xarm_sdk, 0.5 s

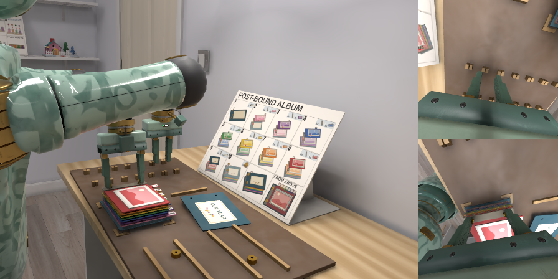R 391 61 69, 0 -18 -98, 100 -1 0, 74. L 555 194 67, 1 0 -100, -100 3 -1, 28. Camera 111 -741 401, 53 81 -25, 84 -54 5
right.set_servo_cartesian([390.7, 61.1, 69.2, -180.0, 10.2, 89.3])
right.set_gripper_position(571)
left.set_servo_cartesian([554.5, 193.9, 66.7, -179.6, 0.0, -91.8])
left.set_gripper_position(215)

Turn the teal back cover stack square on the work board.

right.set_servo_cartesian([390.1, 61.8, 64.3, -180.0, 10.7, 89.4])
right.set_gripper_position(495)
left.set_servo_cartesian([554.5, 193.8, 66.8, -179.6, 0.0, -91.8])
